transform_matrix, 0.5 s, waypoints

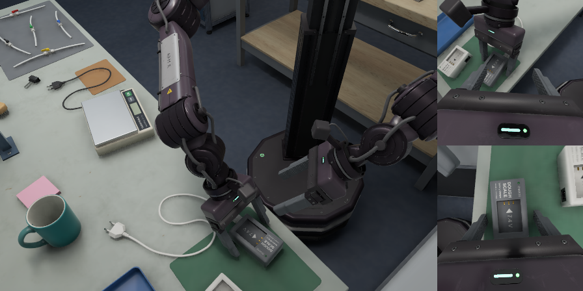R 608 -251 20, 32 40 -86, 77 -64 0, 88. L 559 -184 114, 1 -73 -68, -97 16 -19, 88. Camera 929 -257 679, -65 -9 -76, -7 100 -6
right matrix: 0.547 0.771 0.325 0.608 0.661 -0.636 0.398 -0.251 0.514 -0.003 -0.858 0.020; gripper: 0.088
left matrix: -0.247 -0.969 0.012 0.559 -0.666 0.161 -0.729 -0.184 0.704 -0.188 -0.685 0.114; gripper: 0.088

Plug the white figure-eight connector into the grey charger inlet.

right matrix: 0.546 0.772 0.325 0.595 0.661 -0.636 0.398 -0.267 0.514 -0.003 -0.858 0.086
left matrix: -0.248 -0.969 0.012 0.559 -0.666 0.161 -0.729 -0.184 0.704 -0.188 -0.685 0.114
